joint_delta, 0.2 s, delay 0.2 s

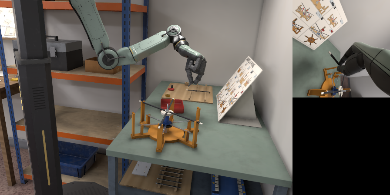R joints 19 14 102 -50 -92 24, 507 -329 199, -34 -35 -87, 45 -88 17, 0, tips 20 47 148, 22 67 150, 8 54 76, -13 52 67. Torso joints 781. Base. Camera -207 -1142 470, 47 82 -32, 87 -49 3

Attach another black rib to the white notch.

R566570433436362584501t502512496i501488496m500500500r500500500 B500500500
